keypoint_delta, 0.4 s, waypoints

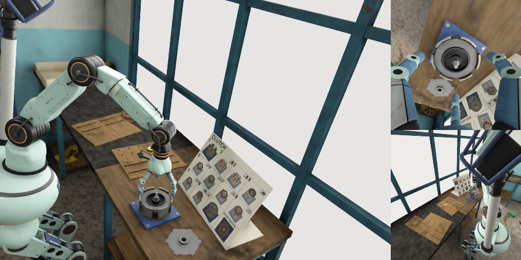R -37 788 939, -1 100 0, 82 1 58, 129, tips 0 -73 146, 62 36 147, -63 36 147. Base. Camera 922, 7 48 88, 99 -15 0

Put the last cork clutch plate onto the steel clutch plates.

R500500500497500498504501503t500500500i500500500m500501500 B500504500
